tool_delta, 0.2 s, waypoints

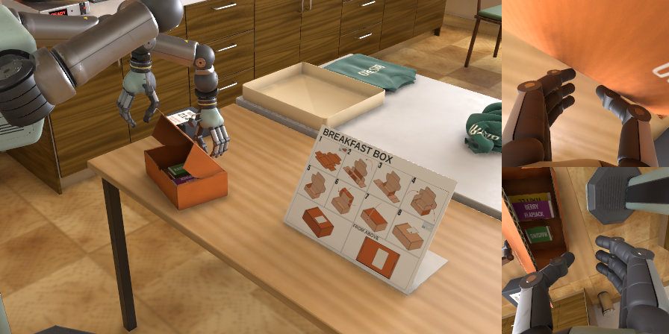R -325 757 1562, -12 99 -7, -85 -14 -51, 30, tips 0 -25 145, 23 23 146, 0 23 147, -23 23 147. L -129 936 1687, 4 98 -21, -80 16 58, 30, tips 0 25 145, 23 -22 147, 0 -23 147, -23 -23 146. Base. Camera 1011, 0 51 86, 100 0 0

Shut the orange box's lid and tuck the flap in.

R499504522502500500501t500500500i500499500m500499500r500500500 L501499500500500500501t500500500i500500500m500501500r500501500 B500500500
